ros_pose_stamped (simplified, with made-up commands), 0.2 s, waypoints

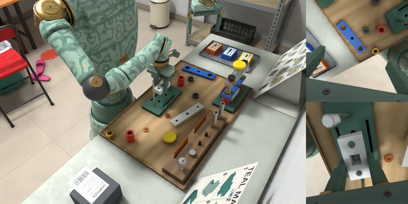R 386 -28 99, 0 0 -100, 100 0 0, 35. L 439 209 280, 1 0 -100, -71 -71 0, 110. Base. Camera 870 -676 822, -45 54 -71, 79 61 -4
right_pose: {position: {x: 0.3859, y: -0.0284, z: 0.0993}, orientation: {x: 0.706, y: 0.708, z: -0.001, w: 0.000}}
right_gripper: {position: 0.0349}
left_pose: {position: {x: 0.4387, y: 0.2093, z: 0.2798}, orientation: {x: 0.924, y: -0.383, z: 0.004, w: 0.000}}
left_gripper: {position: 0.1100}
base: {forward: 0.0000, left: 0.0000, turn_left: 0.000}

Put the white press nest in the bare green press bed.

right_pose: {position: {x: 0.3858, y: -0.0291, z: 0.0711}, orientation: {x: 0.710, y: 0.704, z: 0.003, w: 0.001}}
right_gripper: {position: 0.0250}
left_pose: {position: {x: 0.4392, y: 0.2092, z: 0.2802}, orientation: {x: 0.925, y: -0.379, z: 0.001, w: 0.002}}
base: {forward: 0.0002, left: -0.0002, turn_left: 0.000}
